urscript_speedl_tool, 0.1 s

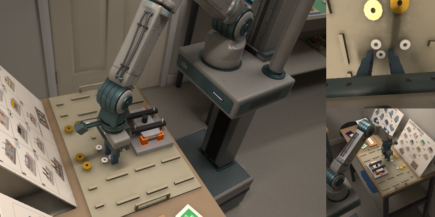R -48 728 596, 0 100 0, -54 0 84, 28. Base. Camera 746, 9 66 75, 99 -14 0

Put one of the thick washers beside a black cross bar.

speedl(in_tool([0.000, 0.000, 0.000, 0.00, 0.00, 0.00]), a=5)
rq_move(224)
set_base([0.000, 0.000, 0.00])
